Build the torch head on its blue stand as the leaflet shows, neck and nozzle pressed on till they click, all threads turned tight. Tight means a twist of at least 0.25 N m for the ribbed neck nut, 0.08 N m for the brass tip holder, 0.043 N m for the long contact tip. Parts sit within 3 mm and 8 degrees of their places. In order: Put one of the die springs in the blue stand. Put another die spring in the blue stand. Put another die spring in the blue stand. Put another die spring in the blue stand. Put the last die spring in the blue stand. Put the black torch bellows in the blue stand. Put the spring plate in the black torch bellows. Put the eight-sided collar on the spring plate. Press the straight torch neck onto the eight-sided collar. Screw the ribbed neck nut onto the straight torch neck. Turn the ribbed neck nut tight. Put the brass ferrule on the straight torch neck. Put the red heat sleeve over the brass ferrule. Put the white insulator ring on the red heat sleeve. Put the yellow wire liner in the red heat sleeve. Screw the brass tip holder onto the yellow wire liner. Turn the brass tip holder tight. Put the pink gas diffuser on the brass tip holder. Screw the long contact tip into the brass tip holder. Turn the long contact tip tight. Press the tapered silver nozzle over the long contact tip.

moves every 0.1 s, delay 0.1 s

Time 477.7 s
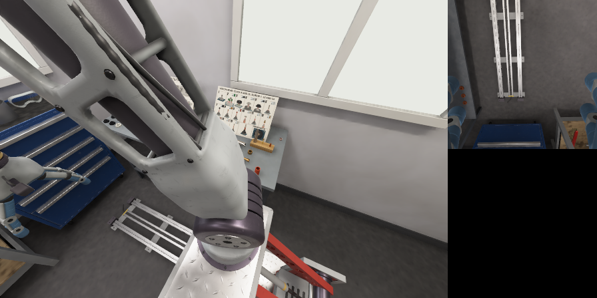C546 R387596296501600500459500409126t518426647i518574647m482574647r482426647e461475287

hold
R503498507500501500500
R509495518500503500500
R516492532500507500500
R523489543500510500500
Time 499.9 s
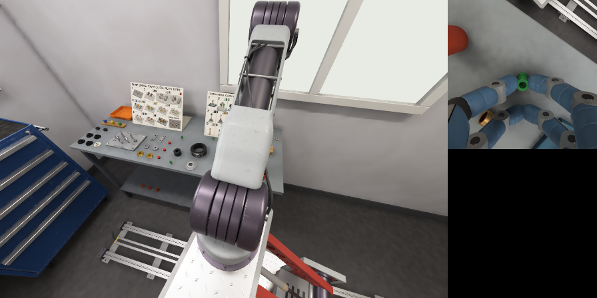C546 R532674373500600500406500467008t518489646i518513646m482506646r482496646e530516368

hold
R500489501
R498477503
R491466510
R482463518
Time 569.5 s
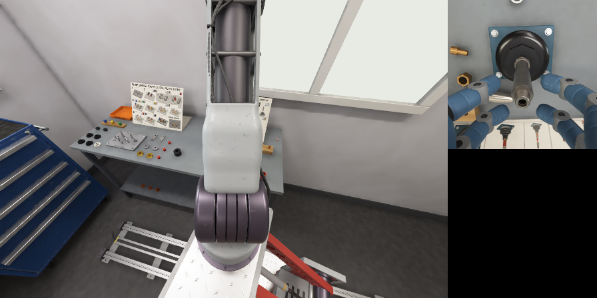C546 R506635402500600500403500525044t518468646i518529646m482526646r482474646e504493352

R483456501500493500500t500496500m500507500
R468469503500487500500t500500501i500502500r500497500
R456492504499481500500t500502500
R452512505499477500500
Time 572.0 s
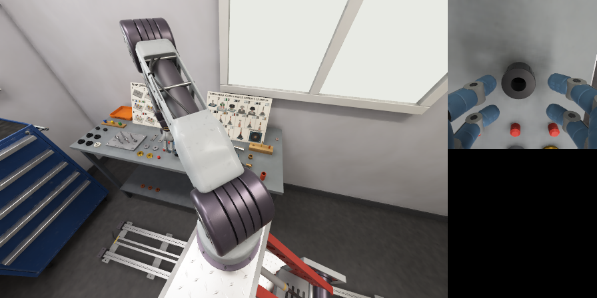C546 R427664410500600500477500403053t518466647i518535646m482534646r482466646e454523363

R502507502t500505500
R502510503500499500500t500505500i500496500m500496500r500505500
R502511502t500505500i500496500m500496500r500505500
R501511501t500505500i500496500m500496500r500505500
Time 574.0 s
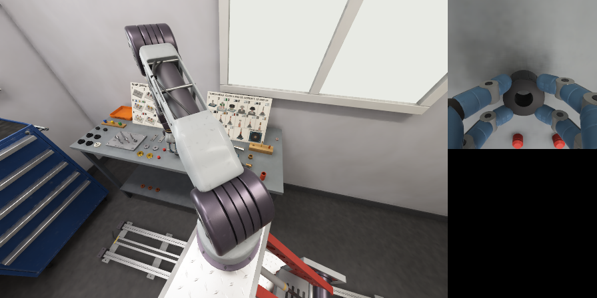C546 R431665410500600500478500403024t519482646i518523646m482521646r482482646e457523364

R539467493t499516493i500475490m500477490r500522490
R543468493r500523490
R544469493t499517493
R544469493
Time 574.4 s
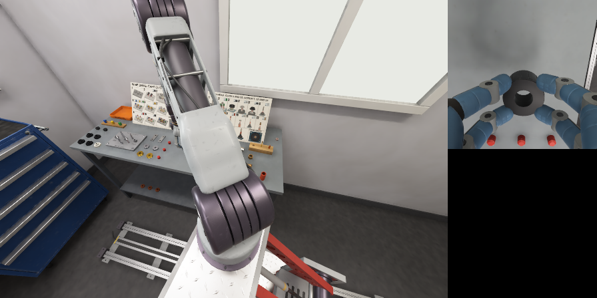C546 R446653408500600500477500403024t519482646i518522646m482520645r482482646e466512361

R544469492
R544469492
R544468493
R544468493
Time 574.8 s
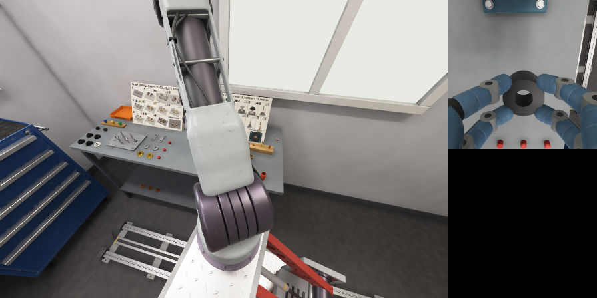C546 R464640404500600500477500403024t519482646i518522646m482520645r482482646e479499355

R544468493
R543469493
R543469493
R544469492
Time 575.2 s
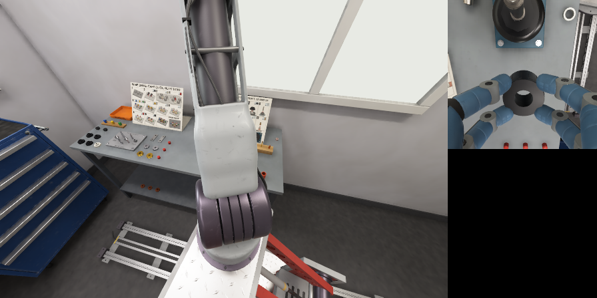C546 R483626401500600500477500403024t519482646i518522646m482520645r482482646e491488346

R545472492i501474489m501477491r501523490
R544479493
R532500495
R519520497
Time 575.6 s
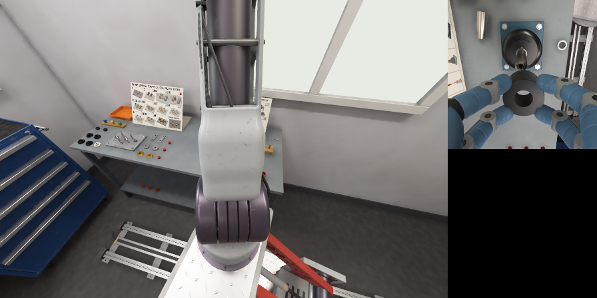C546 R501616398499600500477500403024t519482646i518522646m482520645r482482646e501481337

R507528500500500499500
R503522500i501475490m501477491r501523491
R500512500i501475490m501477491r501523491
R500504500i501475490m501477491r501523491
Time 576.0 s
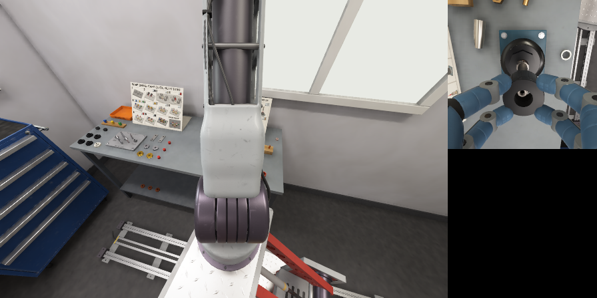C546 R504626397500600500477500403024t519482646i518522646m482520645r482482646e503485343

Ri501475490m501477491r501523490
Ri501475490m501477491r501523490
Ri501475490m501477491r501523490
R500502500i501475490m501477491r501523490
R501505501i501475490m501477491r501523490
R501506501i501475490m501477491r501523490
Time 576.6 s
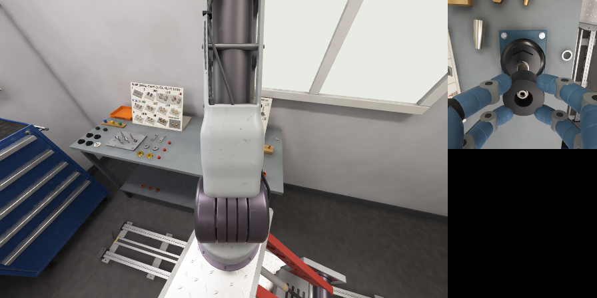C546 R504626398500600500477500403024t519482646i518522646m482520645r482482646e503486343

R501505500i502475490m502477491r502523490
R500505500i502475490m502477491r502523490
R500505500t498517493i502475490m502477491r502523490
Ri502475490m502477491r502523490
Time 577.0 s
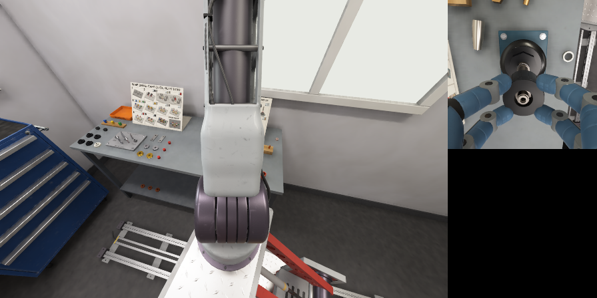C546 R504629398500600500477500403024t519482646i518522646m482520645r482482646e503487345

R500501500i502475490m502477491r502523490
Ri502475490m502477491r502522490
Ri502475489m502477491r502522490
R500502500i502475489m502477491r502522490
R500510500i502475490m502477491r502522491
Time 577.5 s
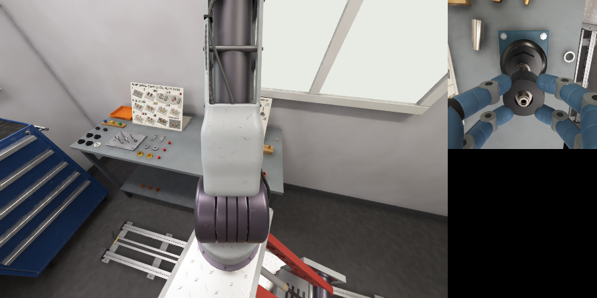C546 R504630398500600500477500403024t519482646i518522646m482521645r482482646e503487346

R500519500i502475490m502477491r502522491
R500527500i502475490m502477491r502522491
R500531500i502475489m502477491r502522490
R500530500i502475490m502477491r502522490
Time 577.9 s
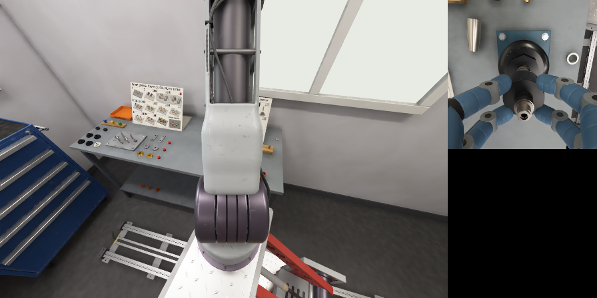C546 R504637398500600500477500403024t519482646i518522645m482521645r482482646e504491351

R500525500i502475490m502477491r502522491
R500519500i502475490m502477491r502522491
R500513500i502475489m502477491r502522490
R500506500i502475489m502477491r502522490
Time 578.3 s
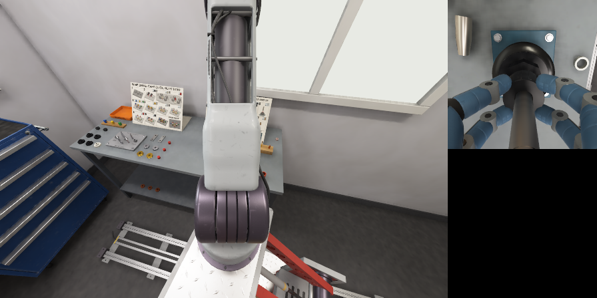C546 R504648398500600500477500403024t519482646i518522645m482521645r482482646e504499359

R500502500i502475490m502477491r502522491
Ri502476490m502477491r502522490
Ri502476490m502477491r502522490
R500501500500501500500t499520491i502471487m502473488r502526488
R500501500500505500500t499524488i502465483m502467484r502532484
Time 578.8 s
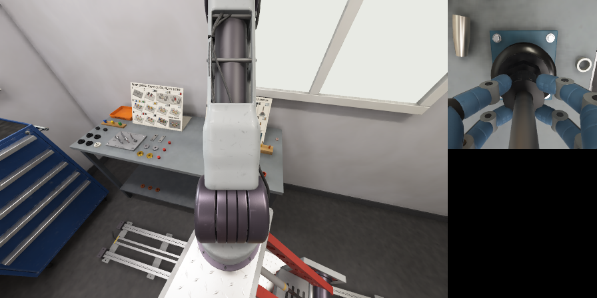C546 R504649398500600500477500403024t519482646i518522645m482521645r482482646e504499359

R500500500500510500500t499525488i502464482m502466483r502533483
R501500500500520500500t499525487i502464481m502466482r502533482
R501501501500531501500i502464481m502466482r502533482
R501500501500544501500i502464481m502467483r502533482
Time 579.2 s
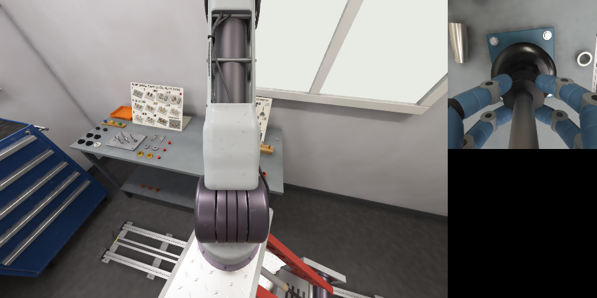C546 R504649398500600500463500407023t519483646i518521645m482520645r482482646e504499359

R501500500500555500500t498524488i502465483m502467484r502533483
R501500500500560500500i502465482m502467483r502533483
R501500500500561501500i502465482m502466483r502532483
R501500500500561501500i502465482m502466483r502532483
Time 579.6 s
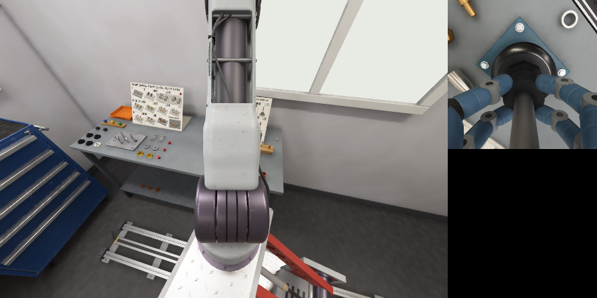C546 R505649398500600500410500456022t519483645i518521645m482520645r482483645e504500359

R501500500500561500500i502465482m502466483r502532483
R501500500500561500500i502465482m502466483r502532483
R500500500500561501500i502465482m502466483r502532483
R500500500500561501500i502465482m502466483r502532483
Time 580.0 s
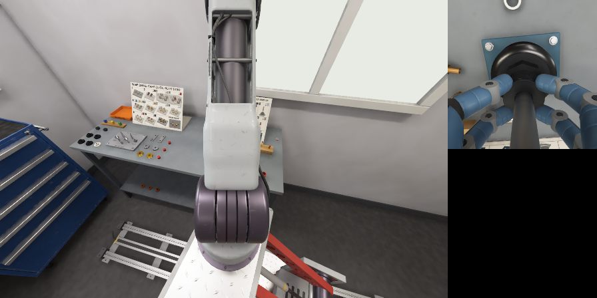C546 R505649397500600500409500541022t519483645i518521645m482520645r482483645e504500359

R500500500500561500500i502465482m502467483r502532483
R500500500500561500500i502465482m502467483r502532483
R500500500501562501500i502465482m503467483r503532483
R500500500501562501500i503465482m503467483r503532483
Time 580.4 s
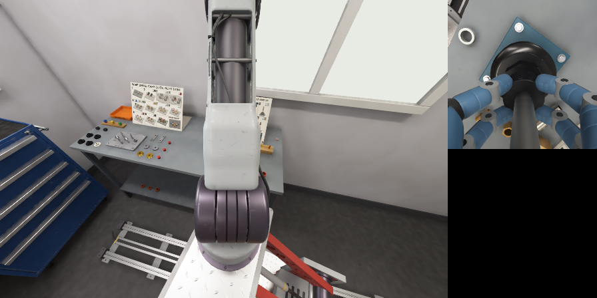C546 R505650397500600500474501597022t519483645i518521645m482520645r482483645e504500359

R500500500500561501500i503465482m503467483r503532483
R500500501500561500500i503465482m503467483r503532483
R500500501500561500500i503465482m503467483r503532483
R500500501501561500500i503465482m503467483r503532483
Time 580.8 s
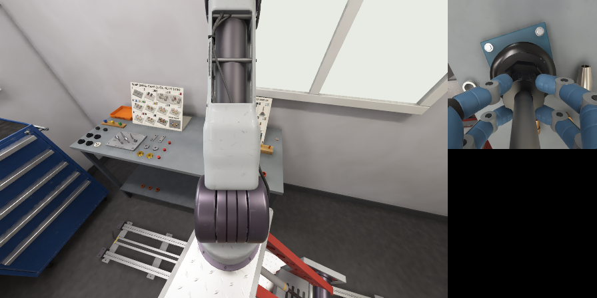C546 R504650397500600500559500581022t519483645i518521645m482520645r482483645e504500359

R500500501501561501500i503465482m503467483r503532483
R500500501501561501500i503465482m503467483r503532483
R500500501500561500500i503465482m503467483r503532483
R500500501500561500500i503465482m503467483r503532483
